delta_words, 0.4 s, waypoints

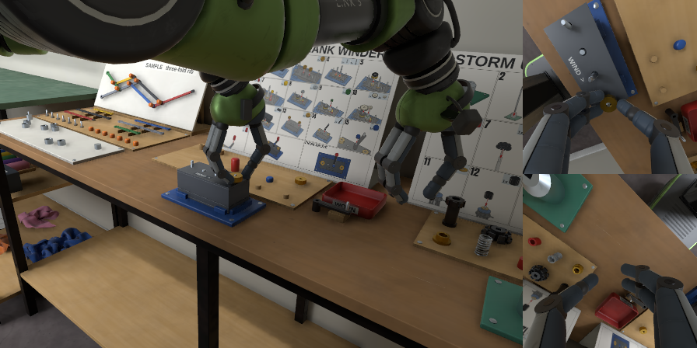R 223 193 453, 0 100 0, -99 0 -15, 31, tips 0 -25 145, 12 23 146, -12 23 146. L -32 227 572, 0 100 0, 92 0 40, 17, tips 0 18 145, 12 -16 146, -12 -16 146. Base. Camera 302, 2 37 93, 100 -5 0

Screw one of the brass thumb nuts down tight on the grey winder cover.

R right 0t500500500i500500500m500500500 L left 1 ccw 34 open 3t500501500i500499500m500499500 B500500500
